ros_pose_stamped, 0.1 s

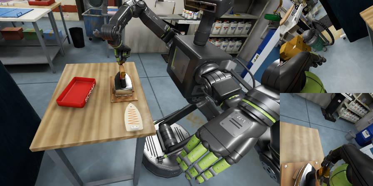R 396 -151 1011, 0 0 -100, -63 -78 0, 18, tips 16 30 124, 23 64 125, 6 63 126, -10 43 56, -22 42 51. L 270 480 1098, 1 0 -100, -97 -26 -1, 96, tips 15 12 123, 21 -106 124, 4 -106 125, -13 -107 122, -28 -104 102. Base. Camera 462 597 1406, -20 -73 -65, -98 20 6
right_pose: {position: {x: 0.3962, y: -0.1506, z: 1.0108}, orientation: {x: 0.943, y: -0.332, z: -0.001, w: 0.002}}
right_gripper: {position: 0.0183}
right_thumb: {thumb_x: 0.0158, thumb_y: 0.0303, thumb_z: 0.1241}
right_index: {index_x: 0.0234, index_y: 0.0640, index_z: 0.1251}
right_middle: {middle_x: 0.0056, middle_y: 0.0633, middle_z: 0.1257}
right_ring: {ring_x: -0.0105, ring_y: 0.0430, ring_z: 0.0559}
right_little: {little_x: -0.0219, little_y: 0.0418, little_z: 0.0510}
left_pose: {position: {x: 0.2701, y: 0.4802, z: 1.0983}, orientation: {x: -0.793, y: 0.609, z: -0.003, w: 0.002}}
left_gripper: {position: 0.0960}
left_thumb: {thumb_x: 0.0150, thumb_y: 0.0120, thumb_z: 0.1231}
left_index: {index_x: 0.0211, index_y: -0.1057, index_z: 0.1242}
left_middle: {middle_x: 0.0040, middle_y: -0.1062, middle_z: 0.1253}
left_ring: {ring_x: -0.0126, ring_y: -0.1069, ring_z: 0.1215}
left_little: {little_x: -0.0282, little_y: -0.1044, little_z: 0.1022}
base: {forward: 0.0000, left: 0.0000, turn_left: 0.000}

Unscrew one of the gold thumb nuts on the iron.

right_pose: {position: {x: 0.3961, y: -0.1515, z: 1.0110}, orientation: {x: 0.996, y: -0.085, z: 0.002, w: -0.001}}
right_gripper: {position: 0.0034}
right_thumb: {thumb_x: 0.0148, thumb_y: 0.0461, thumb_z: 0.1191}
right_index: {index_x: 0.0224, index_y: 0.0575, index_z: 0.1232}
right_middle: {middle_x: 0.0056, middle_y: 0.0549, middle_z: 0.1224}
right_ring: {ring_x: -0.0106, ring_y: 0.0427, ring_z: 0.0558}
right_little: {little_x: -0.0215, little_y: 0.0417, little_z: 0.0510}
left_pose: {position: {x: 0.2702, y: 0.4799, z: 1.0985}, orientation: {x: -0.793, y: 0.609, z: -0.004, w: 0.002}}
